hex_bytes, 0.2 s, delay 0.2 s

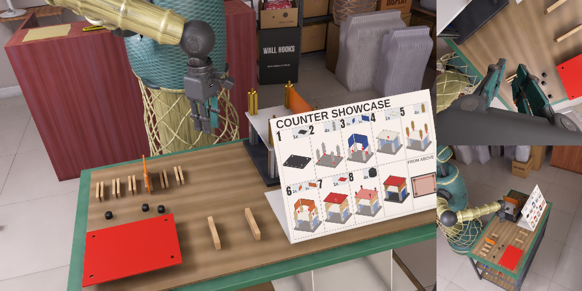R -70 503 856, 0 100 2, -58 2 -81, 24. Camera 1491, -4 56 83, 100 8 0

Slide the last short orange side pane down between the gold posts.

6A495B8C87FE8069CEC91
